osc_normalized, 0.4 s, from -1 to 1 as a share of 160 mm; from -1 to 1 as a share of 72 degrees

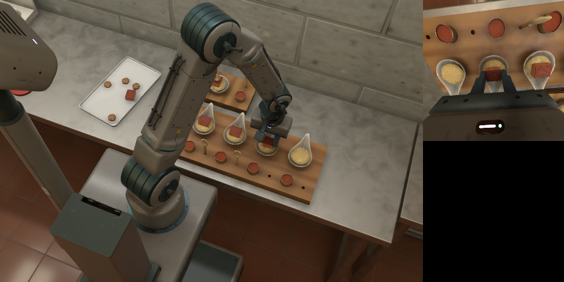R 396 -202 76, 1 -1 -100, 0 100 -1, 34. Base. Camera -364 -349 1279, 49 22 -85, 39 -92 -1

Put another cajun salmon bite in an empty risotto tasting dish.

[0.000, 0.001, -0.007, 0.000, 0.000, 0.000, 0.12, 0.000, 0.000, 0.000]
